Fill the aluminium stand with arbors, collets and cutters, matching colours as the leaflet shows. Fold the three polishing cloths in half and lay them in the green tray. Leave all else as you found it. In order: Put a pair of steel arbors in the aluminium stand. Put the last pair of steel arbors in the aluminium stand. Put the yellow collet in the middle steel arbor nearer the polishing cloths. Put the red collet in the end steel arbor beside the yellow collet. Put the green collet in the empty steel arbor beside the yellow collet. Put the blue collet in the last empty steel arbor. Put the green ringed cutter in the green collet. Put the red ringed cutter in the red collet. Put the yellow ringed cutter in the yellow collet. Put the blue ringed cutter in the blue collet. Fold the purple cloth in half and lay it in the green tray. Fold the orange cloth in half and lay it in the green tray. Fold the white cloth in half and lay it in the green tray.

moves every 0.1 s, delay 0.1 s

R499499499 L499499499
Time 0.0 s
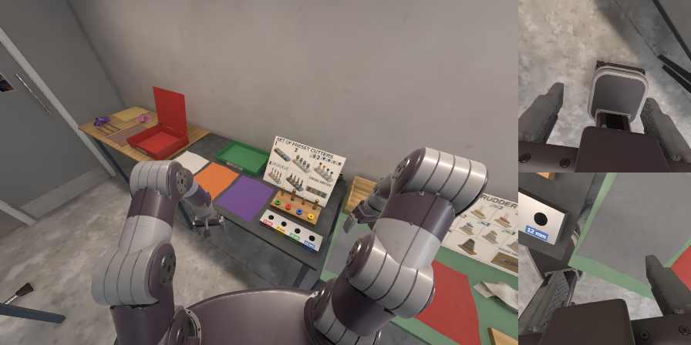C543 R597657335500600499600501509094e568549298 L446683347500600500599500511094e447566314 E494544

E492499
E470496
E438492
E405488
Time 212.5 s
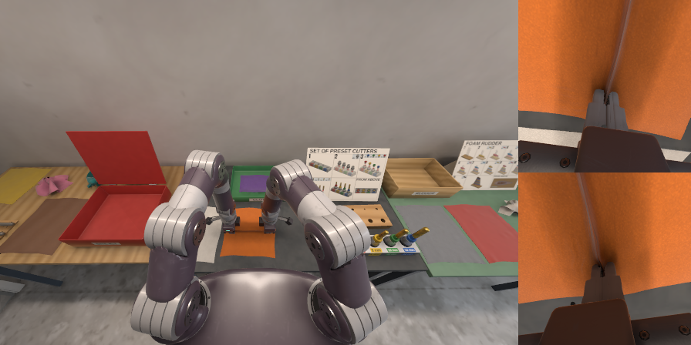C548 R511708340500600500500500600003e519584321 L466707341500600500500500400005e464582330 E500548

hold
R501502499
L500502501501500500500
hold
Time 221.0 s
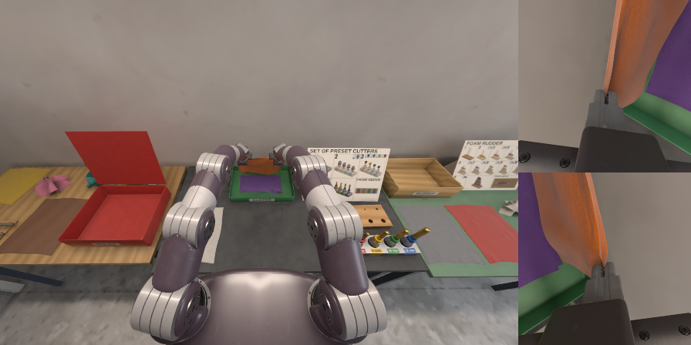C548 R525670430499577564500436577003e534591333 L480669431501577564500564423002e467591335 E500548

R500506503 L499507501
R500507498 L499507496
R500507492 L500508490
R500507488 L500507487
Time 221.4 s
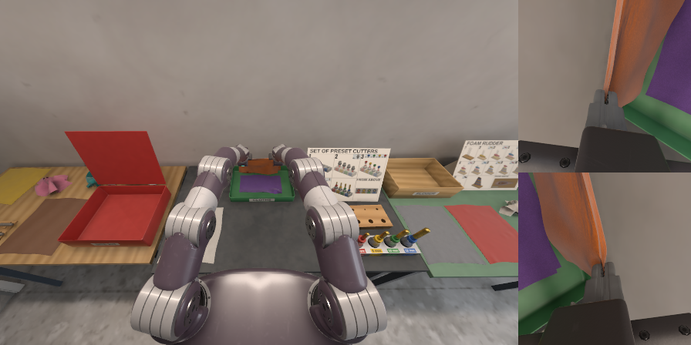C548 R525673432500577564500436577003e534594334 L480673432500577564500564423002e467594336 E500548

R500507487 L500506487
R500507487499500500500 L500506487499500500500
R500507486 L500507486498500500500
R500506486498500499500 L501507486
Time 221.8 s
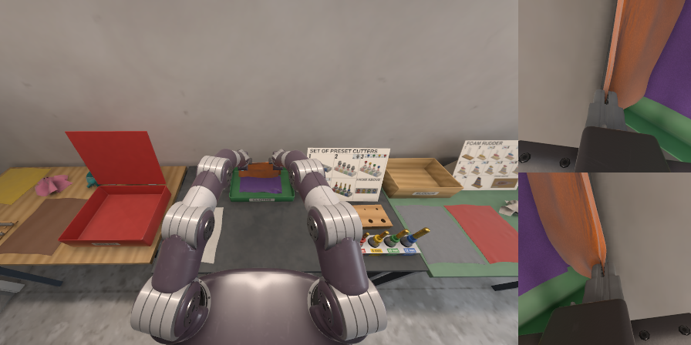C548 R525677427500577564500436577003e534594333 L480676428500577564500564423002e467593335 E500548

R500506487 L501506486499500500500
R500507487498500500500 L500506486498500501500
R500507487 L500507486498500501500
R500508487498500500500 L500508487498499500500
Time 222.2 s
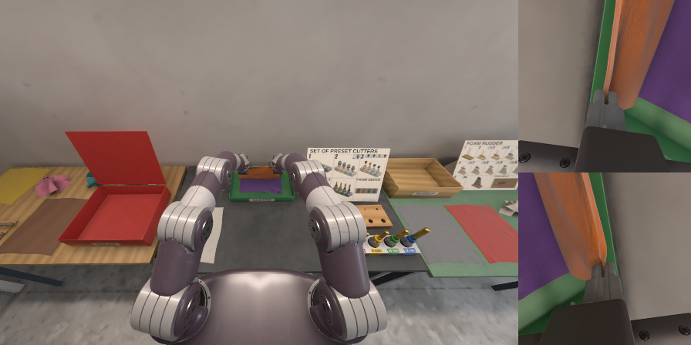C548 R525680422501578562500438578003e533593331 L480679422500579562500562421002e468592333 E500548

R500508488 L500508488
R500509488498500500500 L500509488498500500500
R500509489498500500500 L500509488498500500500
R500509488498500500500 L500509489498500500500
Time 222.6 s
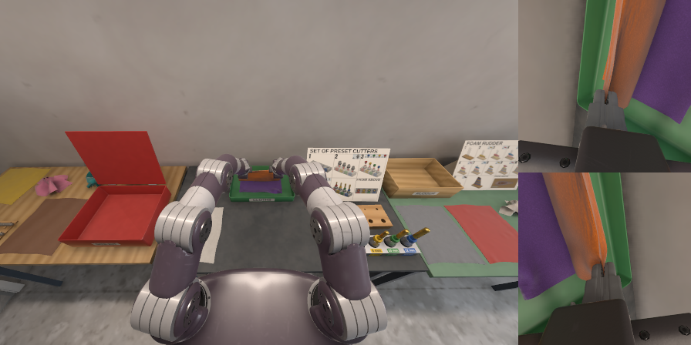C548 R525684418500580560500440580003e533594329 L480683418500580560500560420002e468592331 E500548

R500509488498500500500 L500509489498500500500
R500509488498500500500 L500509488497500500500
R500509489498500500500 L500509488
R500509489498500500500 L499509488498500500500
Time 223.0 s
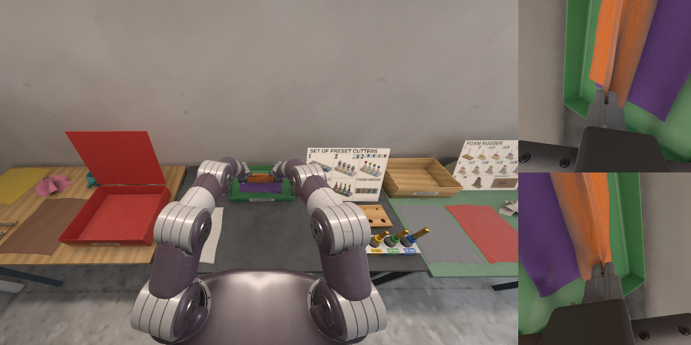C548 R525688413500582558500442582003e533595328 L480687414500582557500557418002e468593331 E500548

R500510488498500499500 L499509489498500500500
R500510489498500499500 L500509489498500500500
R501509489498500500500 L500510488498500500500
R501509489498500500500 L500509489
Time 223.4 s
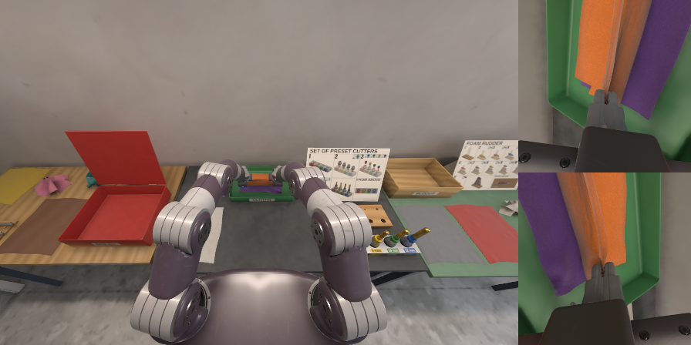C548 R525693409501584555500445584003e533597327 L480692409500584555500555416002e468595330 E500548

R500509489498500500500 L500509489498500500500
R500509489498500500500 L500509489
R500509489 L500510488498500500500
R500509489498501500500 L500509488
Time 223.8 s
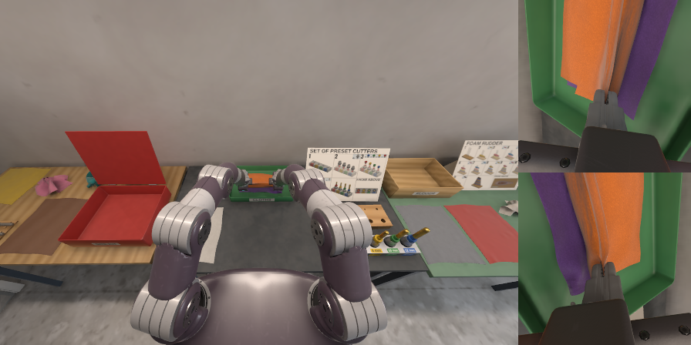C548 R525697405501585552500448585003e533598326 L480696405500585552500552415002e468597329 E500548

R500509489 L500508489498500500500
R500507491499500500500 L500507491
R500504494 L500505494
R500502496499500500500
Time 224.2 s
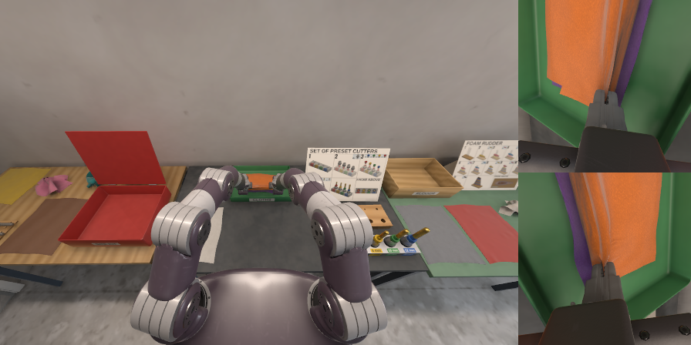C548 R525701401501586551500449586003e533600325 L480700401500586550500550414002e468599328 E500548

hold
L500499498
hold
hold
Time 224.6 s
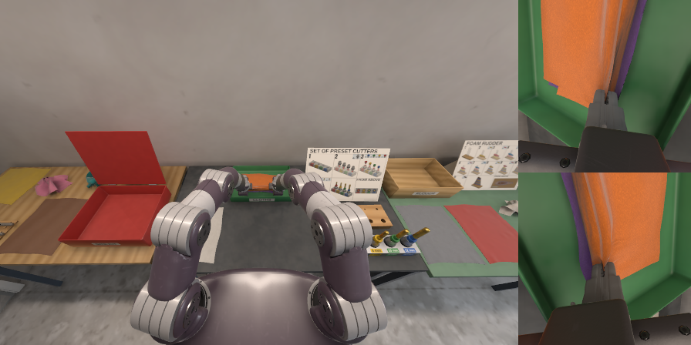C548 R525702400501587550500450587003e533600325 L480701401500587550500550413002e468599327 E500548

R501498497 L500498497499500500500
R501498495499500500500 L499498496498500500500
R500499494497500500500 L499498494498500500500
R500499493497500500500 L499499493497500500500
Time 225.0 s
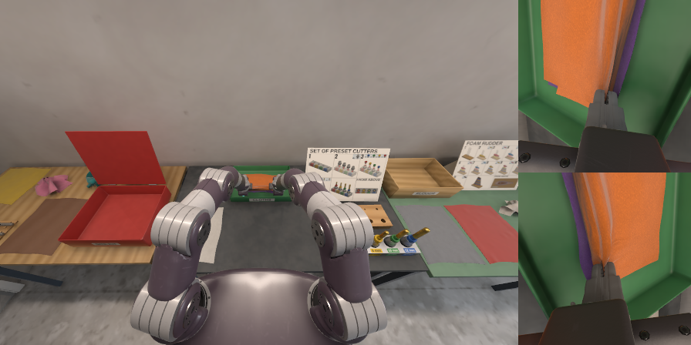C548 R525701400501587550500450587003e533599325 L480700400500587549500549413002e469598328 E500548

R500498492497500500500 L500498493497500500500
R500497493497500500500 L500498492497500500500
R500498492497500500500 L500498492497500500500
R500499492497500500500 L499498493497501500500
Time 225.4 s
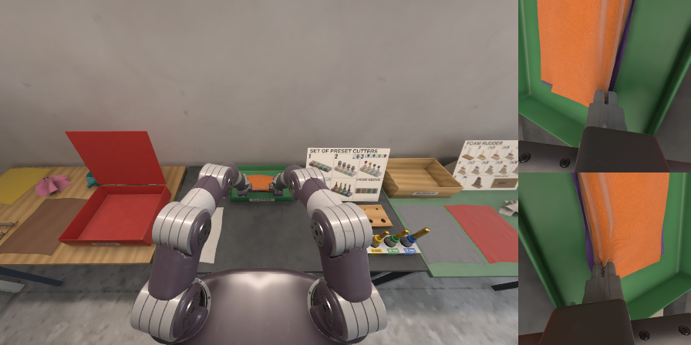C548 R525701397501589546500454589003e533596327 L480700398500589545500545411002e469595329 E500548

R500498494 L499499494
R500499496499500500500 L500499495498500500500
R500499497
hold
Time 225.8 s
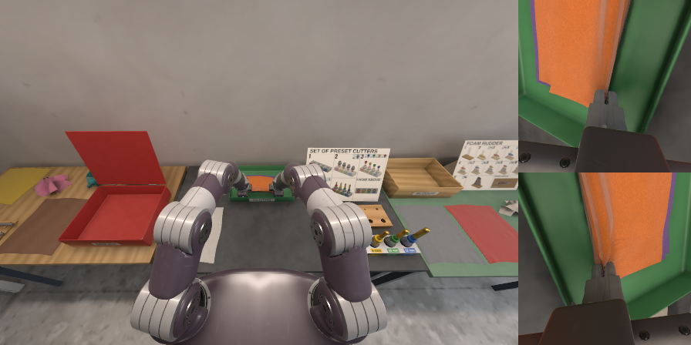C548 R525701395500590543500457590003e532594327 L480700396500591542500542409002e469592331 E500548

hold
hold
R500499499500500500517 L499499499500500500517
hold
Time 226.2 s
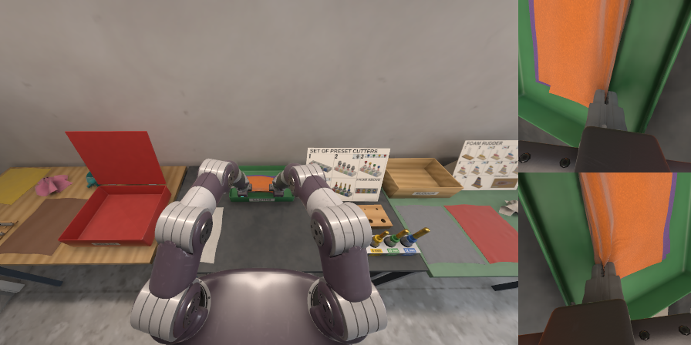C548 R525701395500590543500457590004e532594327 L480700396500591542500542409004e469592331 E500548

hold
hold
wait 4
R500497497 L500497497
R500494496 L500494496
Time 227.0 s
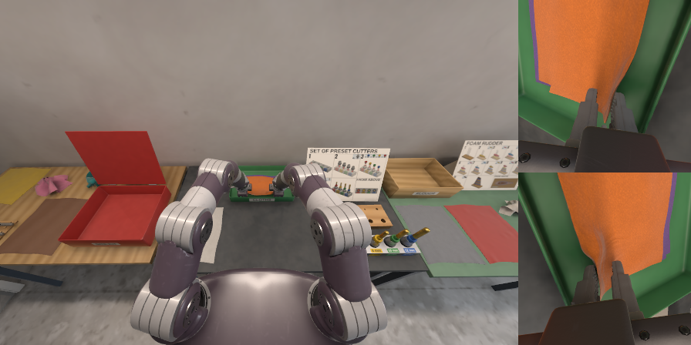C548 R525701395500590543500457590020e532594328 L479700396500591542500542409019e469592331 E500548

R500490494 L501490494
R500486492 L500486492
R500482491 L500483490
R500479489 L500479489
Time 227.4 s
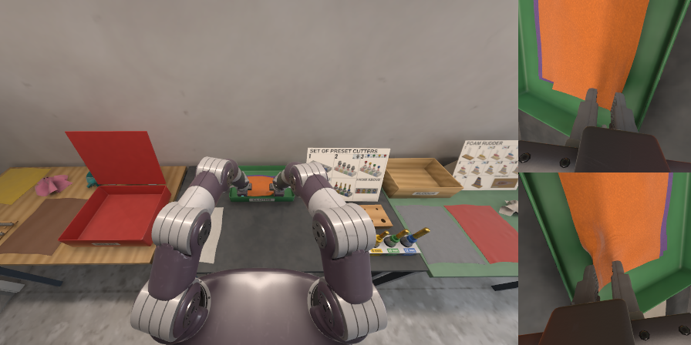C548 R525697393500590543500457590020e533590326 L479696394500591542500542409019e469588329 E500548

R500477487 L500476488
R500474487 L500474487
R500475487 L501475487
R499477488 L500477487
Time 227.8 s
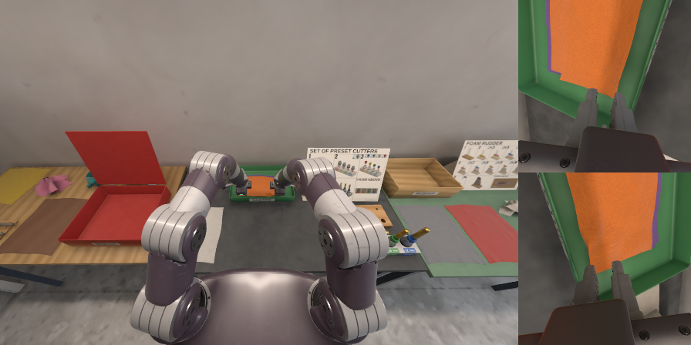C548 R525687389500590543500457590020e533581321 L479686390500591542500542409019e468579325 E500548

R500483490 L500484490
L500493495
hold
hold
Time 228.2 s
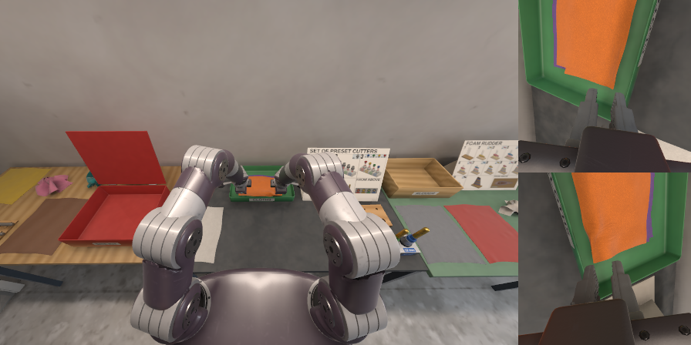C548 R525680386500590543500457590020e534574318 L480679386500591542500542409019e468572322 E500548

R499499499
R494498495499500500532 L495498495500500500532
R486499489497500500500 L486498489498500500500
R476500483495500500500 L476499483496500500500
